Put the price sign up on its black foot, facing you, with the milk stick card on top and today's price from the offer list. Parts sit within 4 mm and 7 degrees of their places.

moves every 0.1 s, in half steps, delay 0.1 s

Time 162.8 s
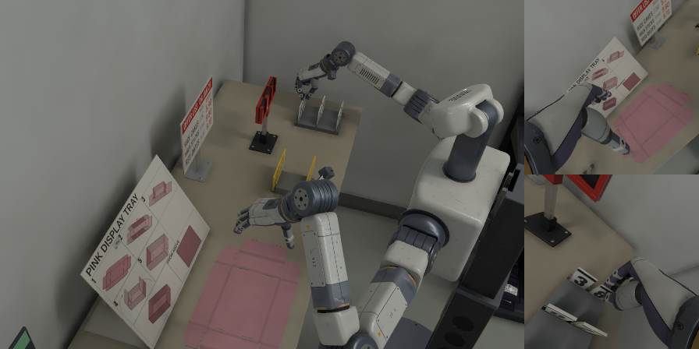C545 R559822679497600501403496525002t515537625i524554626m506554626r490541566l479540559e652798636 L519758463500600500586500449096t515512623i521394624m504394625r487393622l472396602e557762388

Rt501509497i498495498m500497498r500500499l500500499
Rt502516494i498493497m500494497r500500497l500500497
Rt502517493i498492496m500493496
R500490500t502517494i498491497r500500497l501500498
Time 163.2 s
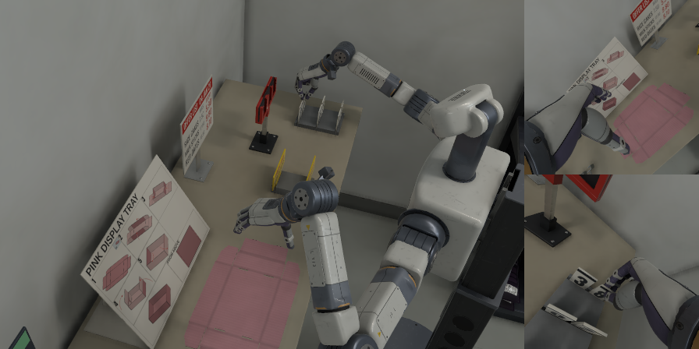C545 R559822679497600501403496525000t515538624i524553626m507553625r490541564l479540557e652798636 L519758463500600500586500449096t515512623i521394624m504394625r487393622l472396602e557762388

R500474500m499493496r500500497l501501498
R500450500i498490496l501501498
R501430498r500500497l500500498
R498408499l500500498
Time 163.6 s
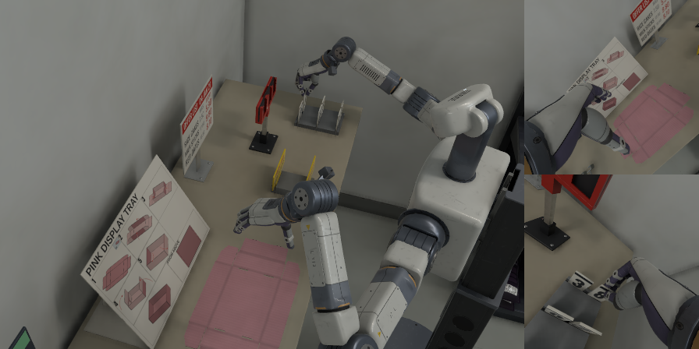C545 R559814679496600501403496525000t515538624i524552625m507553625r490541560l479540554e651795637 L519758463500600500586500449096t515512623i521394624m504394625r487393622l472396602e557762388

R500392497i497492497r500501497l500500498
R490388484
R477394458503500500500l500501498
R461412434507500498500t502516494r499501499
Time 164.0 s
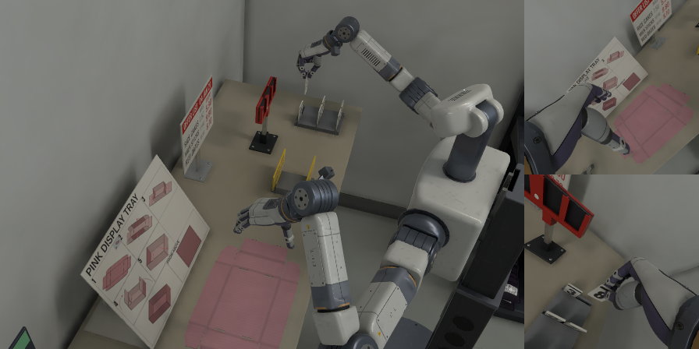C545 R558796677496600501403496525000t515539624i523553626m507553625r490541557l479540552e647788638 L519758463500600500586500449096t515512623i521394624m504394625r487393622l472396602e557762388

R453424418507500498500
R449434411507500498500e453468495
R448436409507500498500
R448434409507498498500
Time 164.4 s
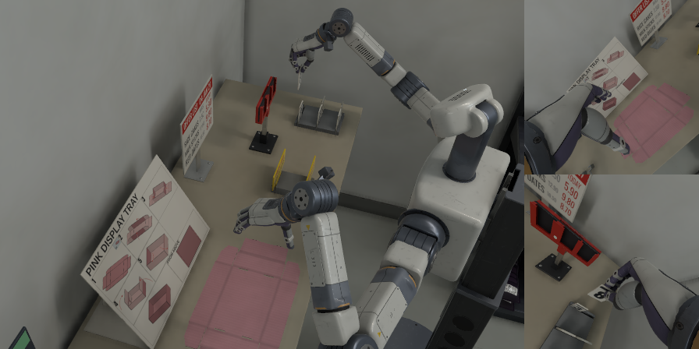C545 R549781661498600506403496525000t515539624i523553626m507553625r490542557l478541551e639783637 L519758463500600500586500449096t515512623i521394624m504394625r487393622l472396602e557762388

R448436409507498498500
R447436407507498498500
R448438409508500499500
R439442419
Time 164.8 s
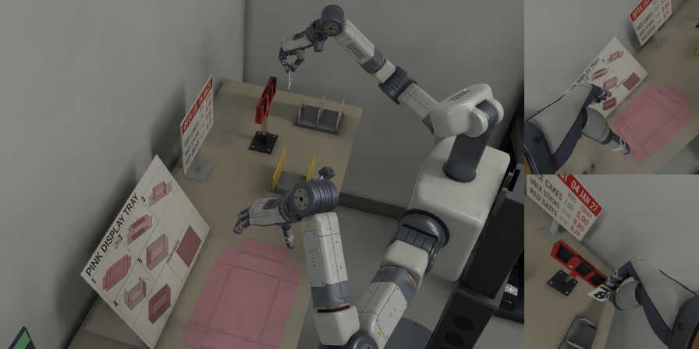C545 R537767641499599512403496524000t515539624i523553626m507553625r490542557l478541551e623774633 L519759463500600500586500449096t515512623i521394624m504394625r487393622l472396602e557762388

R427454440506500499500
R427480466
R445514488
R472530503
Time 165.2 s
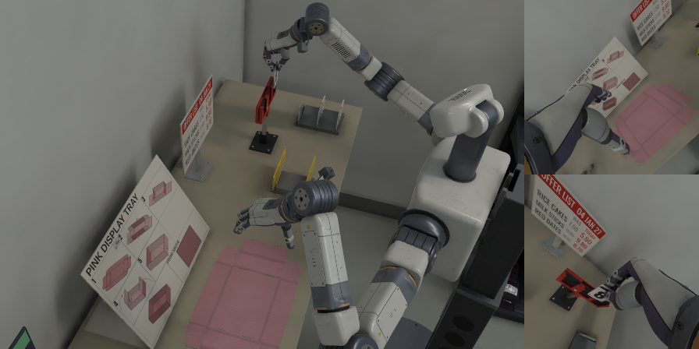C545 R525762633500599514403496524000t515539624i523553626m507553625r490542557l478541551e612768626 L518759463500600500586500449096t515512623i521394624m504394625r487393622l472396602e557762388

R489524507
hold
hold
hold
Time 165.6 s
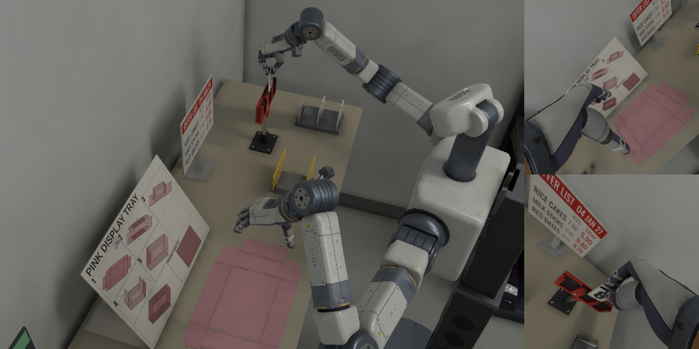C545 R523765634499599514403496524000t515539624i523553626m507553625r490542557l478541551e611769626 L519758463500600500586500449096t515512623i521394624m504394625r487393622l472396602e557762388

hold
hold
hold
hold
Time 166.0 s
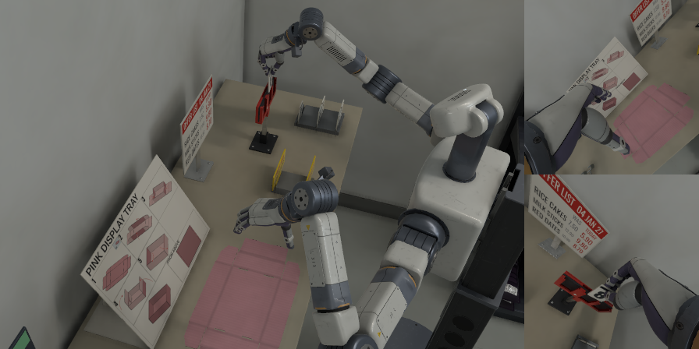C545 R523765634499599514403496524000t515539624i523553626m507553625r490542557l478541551e611769626 L519758463500600500586500449096t515512623i521394624m504394625r487393622l472396602e557762388

hold
R500502500499502502500
R499502502497506503500
R499502502499508504500
R498500499499508504500
R498504499
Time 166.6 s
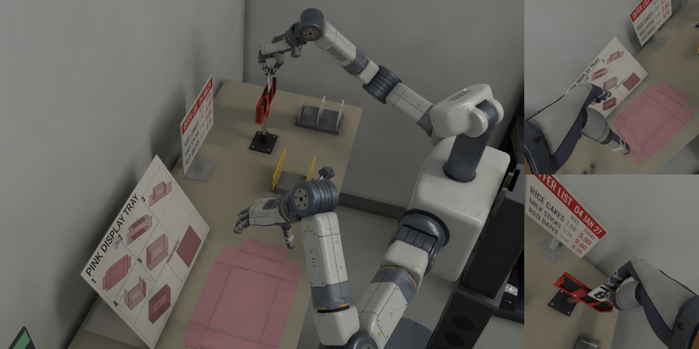C545 R523766634498599514404494527000t515539624i523553626m507553625r490542557l478541551e612770626 L519758463500600500586500449096t515512623i521394624m504394625r487393622l472396602e557762388

R500506500499502502500
R500510500
R500510500
R500510497
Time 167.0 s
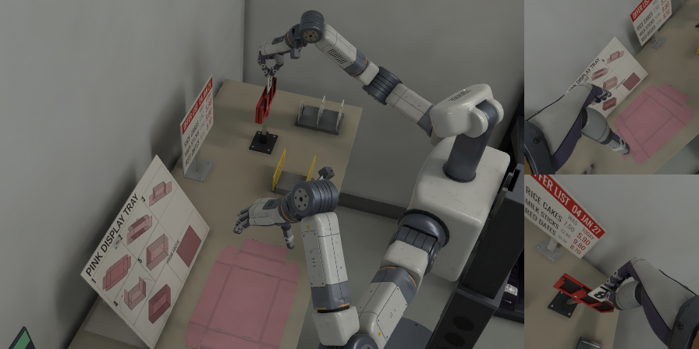C545 R523767634497599513404493529000t515539624i523553626m507553625r490542557l478541551e612772626 L519758463500600500586500449096t515512623i521394624m504394625r487393622l472396602e557762388

R498508496497500500500
R500508503493500502500m499493498r500501499
R502510510486500504500
R504508511
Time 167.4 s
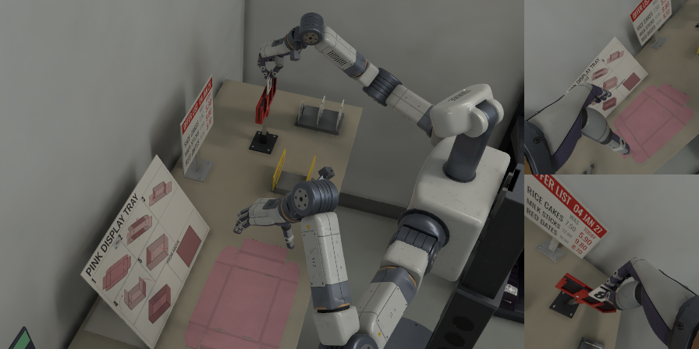C545 R523769634496599510404493529000t515539624i523553626m506553626r490543556l478541551e613773627 L519759463500600500586500449096t515512623i521394624m504394625r487393622l472396602e557762388

hold
hold
hold
hold
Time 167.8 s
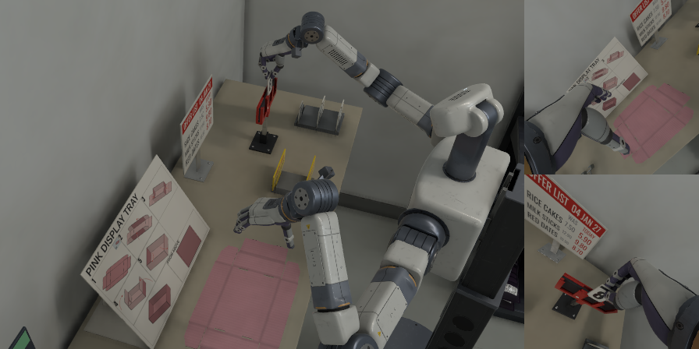C545 R523769635495600506405493529000t515539624i523553626m506553626r490543556l478541551e613774627 L519758463500600500586500449096t515512623i521394624m504394625r487393622l472396602e557762388

hold
R500516503497500500500
R502530504494500501500
R501544506492500501500
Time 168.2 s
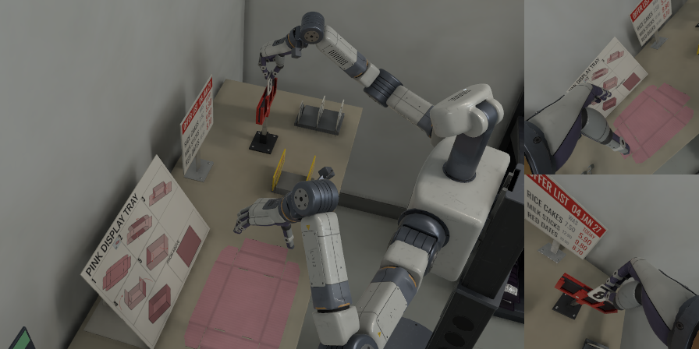C545 R523771635495600506405493529000t515539624i523553626m506553626r490543556l478541551e614776627 L519758463500600500586500449096t515512623i521394624m504394625r487393622l472396602e557762388

R501544506493500502500
R501544506493502502500
R502538504493502502500t501512496i499494498m499494497
R500524503t500504499i500498499m500498499
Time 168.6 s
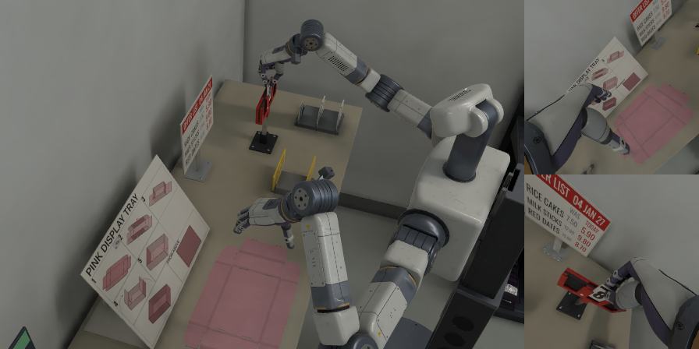C545 R523779635494600501405494530000t515539624i523553626m506553626r490543556l478541551e616780628 L519758463500600500586500449096t515512623i521394624m504394625r487393622l472396602e557762388

R502512501t500499500i500501500m500501500
Rt500497500i500503500m500503500
Rt500495500i499505500m500505500
Rt500492500i500510500m500510500r500498504l500500503
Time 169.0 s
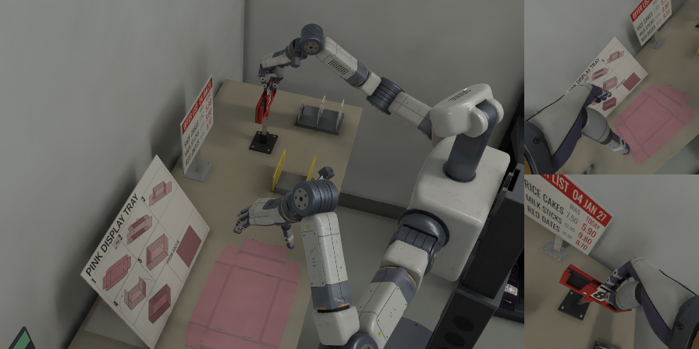C545 R524782636493600499405494530003t514536624i523554626m506555626r490543556l478541551e617782628 L519758463500600500586500449096t515512623i521394624m504394625r487393622l472396602e557762388

Rt501496500i500507500m500507500r500499503l500499503
Rr500498507l501498506
hold
R500490500r500500504l500500503
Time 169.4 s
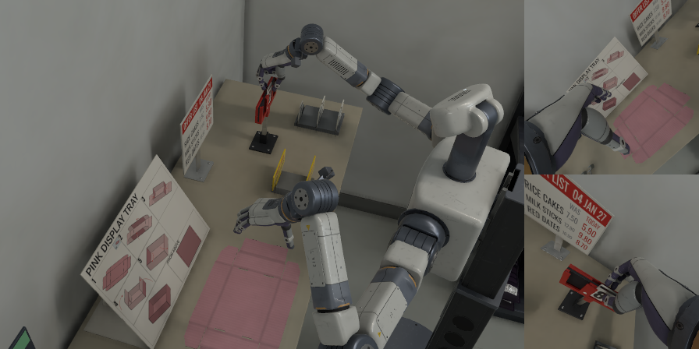C545 R524782636493600499405494530017t515531624i523563626m506563626r490541560l478540555e617782628 L519758463500600500586500449096t515512623i521394624m504394625r487393622l472396602e557762388

R500468500m500499499r500500502l500500502
R522458502r500500502l500500502
R559460504500498500500e539486524
R593480509e570504537
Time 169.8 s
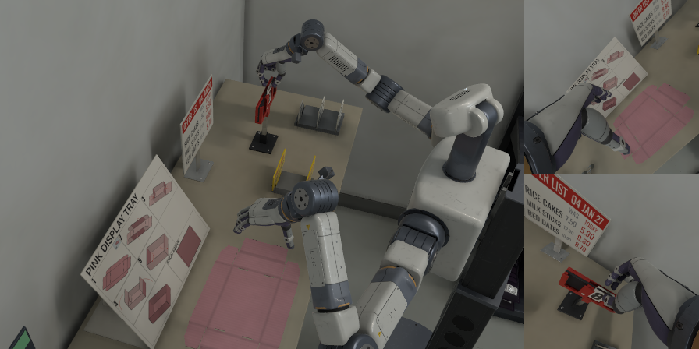C545 R524777636493600499405494530016t515531624i523563626m506562625r490540565l478539559e617780628 L519759463500600500586500449096t515512623i521394624m504394625r487393622l472396602e557762388

R611494513e583518537
R610514523500498497500
R603530532
R594546543500498497500
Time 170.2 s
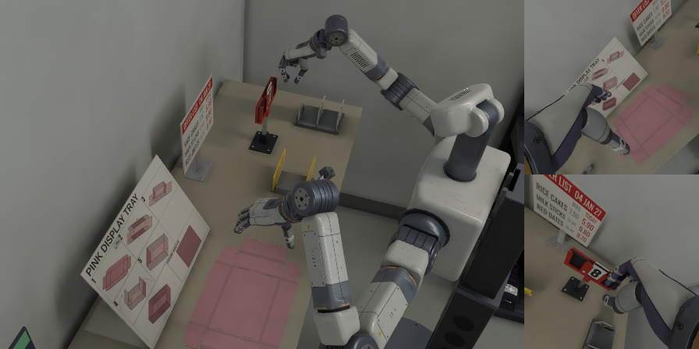C545 R546776639494600500405494529016t515531624i523563626m506562625r490540566l478539559e636784636 L519758463500600500586500449096t515512623i521394624m504394625r487393622l472396602e557762388

R588554551501498498500
R584560556501498498500
R581562556501496498500
R579562555
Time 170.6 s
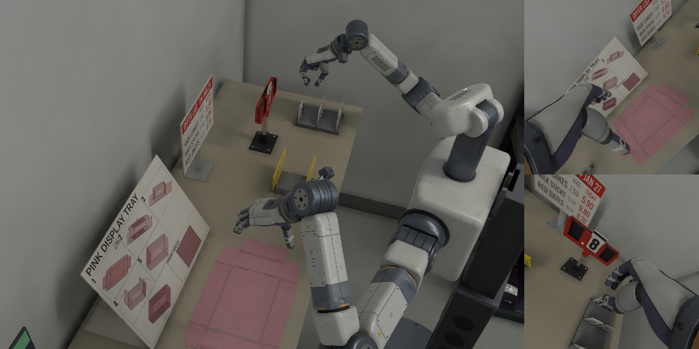C545 R561785648494600500404494528016t515531624i523563626m506562625r490540566l478539559e652789638 L519758463500600500586500449096t515512623i521394624m504394625r487393622l472396602e557762388

R582562554500498497500
R582560554500498497500
R582562554501498498500
R576562552501498498500
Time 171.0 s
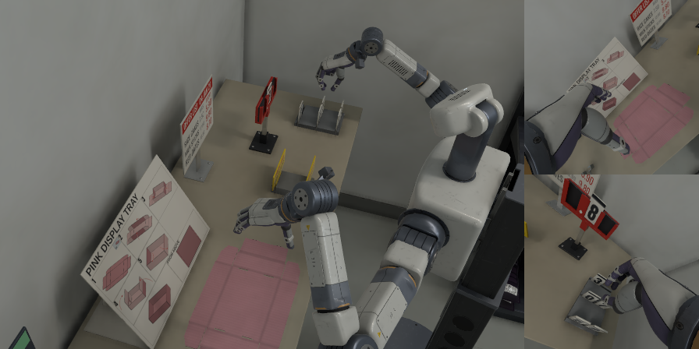C545 R577797658496600500404496526016t515531624i523563626m506562625r490540566l478539559e672791638 L519758463500600500586500449096t515512623i521394624m504394625r487393622l472396602e557762388

R569566546501498498500e588466484
R552564535
R532564521
R514550511
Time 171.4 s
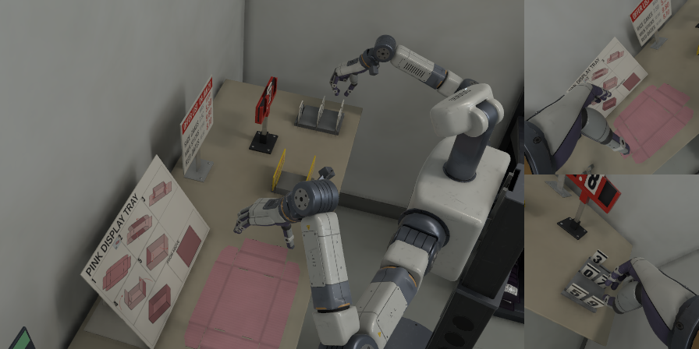C545 R591809667496600501403496525016t515531624i523563626m506562625r490540566l478539559e689785635 L519758463500600500586500449096t515512623i521394624m504394625r487393622l472396602e557762388

R505528504
hold
R498500499
R498500499
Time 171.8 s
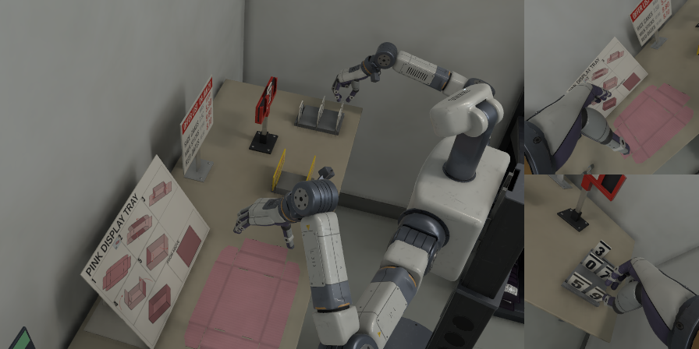C545 R592816669496600501403496525016t515531624i523563626m506562625r490540566l478539559e693784634 L519758463500600500586500449096t515512623i521394624m504394625r487393622l472396602e557762388

hold
hold
hold
R500508500
R500518500
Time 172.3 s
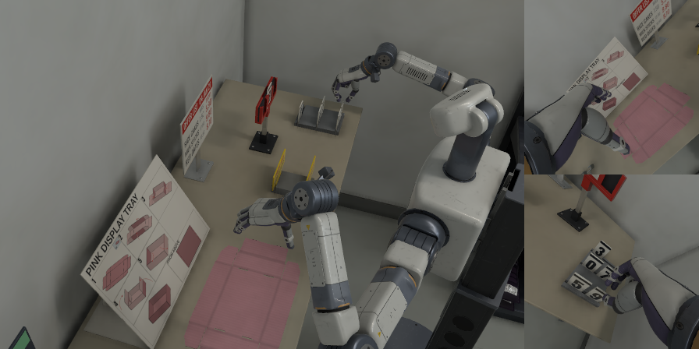C545 R592816669496600501403496525016t515531624i523563626m506562625r490540566l478539559e692784634 L519758463500600500586500449096t515512623i521394624m504394625r487393622l472396602e557762388

R500528500
R500530500t500504500i500494499m500496500
R500522500
R501514498t500504500i500494500m500496500
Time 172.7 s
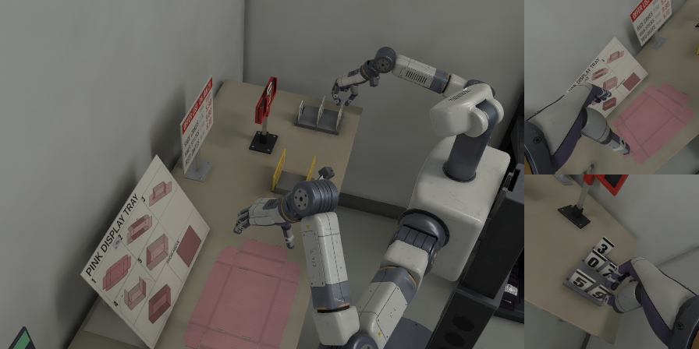C545 R592821669496600501403496525012t515533624i523559625m506560625r490540566l478539559e693785633 L519758463500600500586500449096t515512623i521394624m504394625r487393622l472396602e557762388

R500506500t500504500i500496500m500496500
Rt500504500i500495500m500496500
Rt500504500i500495500m500496500
Rt500501500i500499500m500496500
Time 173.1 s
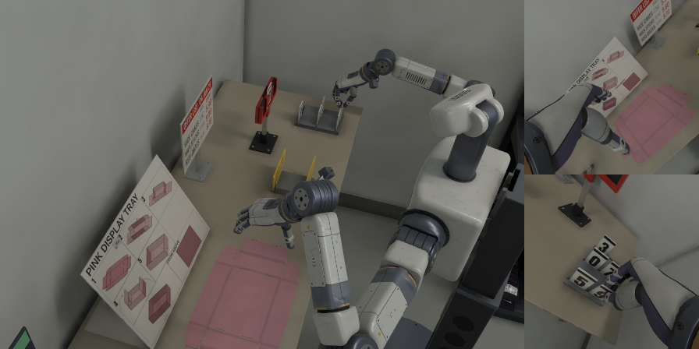C545 R592822669496600501403496525002t515537625i524554626m506554625r490540566l478539559e693786633 L519758463500600500586500449096t515512623i521394624m504394625r487393622l472396602e557762388

Rt500504499i500498499m500499500
Rt501510496i499495498m500497498r500500498l501500498
Rt501517494i498492497m500495497r500500497
R500490500t501517493i498491496m499494496r500500497l501500497
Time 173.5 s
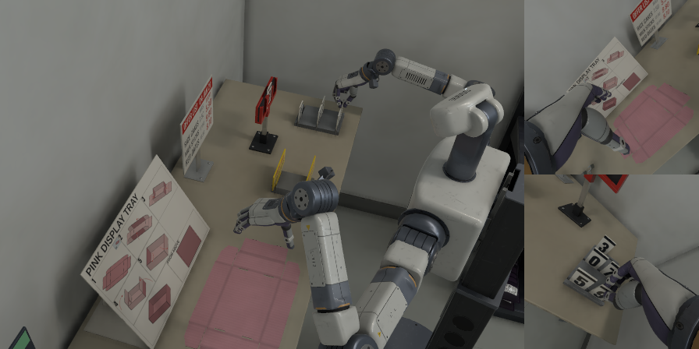C545 R592822669496600501403496525000t516539624i524553626m506553625r490540564l479539558e693786633 L519758463500600500586500449096t515512623i521394624m504394625r487393622l472396602e557762388

R501472498t501516494i498490496m499493496r500500497
R500448500r500500497l501500498
R500426500r500500497l500500498
R498406499t502516494r500500497l500500498
